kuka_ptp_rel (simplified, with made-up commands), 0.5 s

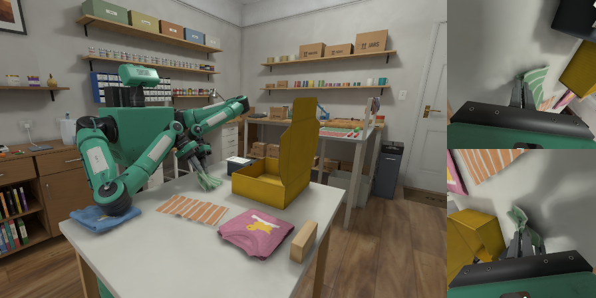R joints 61 14 -64 130 -140 111 170, 449 44 78, 54 21 -82, -82 -9 -57, 5. L joints 110 38 -116 142 57 -67 24, 422 110 41, 49 -21 -85, 87 6 48, 3. Torso joints 480. Base. Camera 1092 -592 401, -60 76 -25, 78 62 0

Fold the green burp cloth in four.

R: PTP_REL {A1 6.85, A2 -0.58, A3 -2.63, A4 -0.27, A5 -0.90, A6 -1.07, A7 0.03}
R: GRIP(0.1)
L: PTP_REL {A1 -0.52, A2 1.23, A3 0.08, A4 0.49, A5 -2.83, A6 1.43, A7 0.40}
L: GRIP(1.1)
SET_torso({t1 6.7})
SET_base({forward -2.6, left 0.3, turn_left -0.11})
